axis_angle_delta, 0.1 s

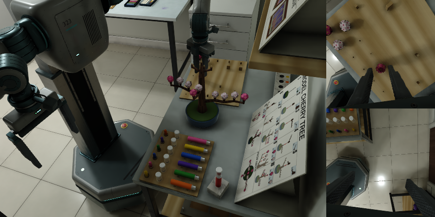R 382 -399 288, 0 0 -100, 0 -100 0, 128. L 449 335 57, 0 0 -100, 97 -25 0, 39. Camera 950 -576 868, -46 54 -71, 82 55 -11

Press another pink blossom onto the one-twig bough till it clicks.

right position: 0.0 0.0 0.0
left position: 0.1 0.1 -2.6; rotation: 0.16 0.99 0.03 0.1
